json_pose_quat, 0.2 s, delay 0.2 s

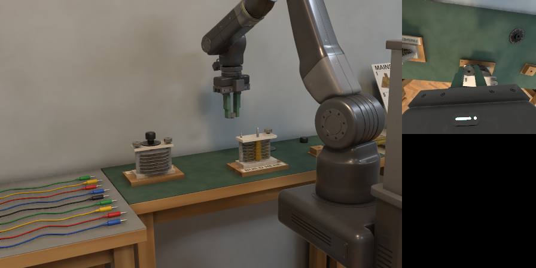R 551 56 166, 0 0 -100, 19 -98 0, 24. Base. Camera -826 749 494, 89 -38 -25, -40 -92 -3
{"arm": {"position": [0.551, 0.056, 0.166], "rotation": [0.001, 0.995, 0.098, 0.002], "gripper": 0.024}, "base": [0.000, 0.000, 0.000]}

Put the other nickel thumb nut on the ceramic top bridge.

{"arm": {"position": [0.488, 0.058, 0.157], "rotation": [0.001, 0.988, 0.155, -0.002], "gripper": 0.000}}
